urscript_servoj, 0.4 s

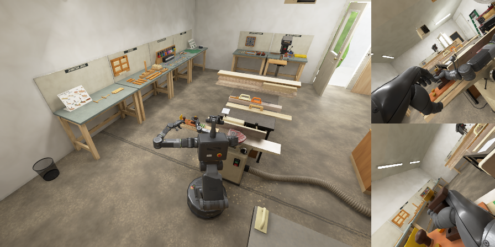R joints 63 -5 -72 57 126 47 10, 693 146 963, 65 75 12, 74 -66 13, 0, tips 15 50 119, 22 51 125, 4 43 121, -13 47 122, -27 48 109. L joints 52 92 -49 116 -28 25 115, 460 285 1011, 42 -46 -78, -53 57 -62, 57, tips 15 -11 125, 21 -83 125, 4 -83 126, -12 -84 122, -27 -85 109. Torso joints 231. Base. Camera -1223 326 2289, 80 -4 -59, -5 -100 -1
servoj([1.0984, -0.0818, -1.2547, 0.9981, 2.2060, 0.8158, 0.1824]) # right
rq_move(255) # right
set_thumb([0.015, 0.050, 0.119]) # right
set_index([0.022, 0.051, 0.125]) # right
set_middle([0.004, 0.043, 0.121]) # right
set_ring([-0.013, 0.047, 0.122]) # right
set_little([-0.027, 0.048, 0.109]) # right
servoj([0.9011, 1.6062, -0.8493, 2.0275, -0.4940, 0.4355, 2.0075]) # left
rq_move(103) # left
set_thumb([0.015, -0.011, 0.125]) # left
set_index([0.021, -0.083, 0.125]) # left
set_middle([0.004, -0.083, 0.126]) # left
set_ring([-0.012, -0.084, 0.122]) # left
set_little([-0.027, -0.085, 0.109]) # left
set_torso([0.231])
set_base([0.000, 0.000, 0.0000])

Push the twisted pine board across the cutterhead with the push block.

servoj([1.0645, -0.1159, -1.2571, 0.9607, 2.1272, 0.8574, 0.2990]) # right
set_thumb([0.023, 0.086, 0.091]) # right
set_index([0.017, 0.021, 0.108]) # right
set_middle([0.006, 0.036, 0.116]) # right
servoj([0.9014, 1.6049, -0.8480, 2.0252, -0.4963, 0.4375, 2.0103]) # left
rq_move(102) # left
set_thumb([0.015, -0.010, 0.125]) # left
set_index([0.022, -0.083, 0.125]) # left
set_base([0.000, 0.000, 0.0002])
